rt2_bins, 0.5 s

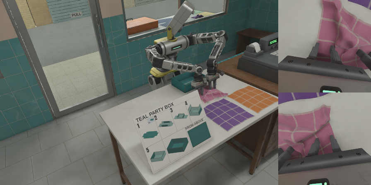R 506 -96 855, 17 0 -98, 1 -100 0, 36. L 497 47 855, 18 0 -98, 1 -100 0, 36. Base. Camera 1422 -1055 1732, -76 37 -54, 50 86 -10

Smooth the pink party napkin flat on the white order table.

0 145 127 128 128 128 128 173 156 131 128 128 128 128 171 128 128 128
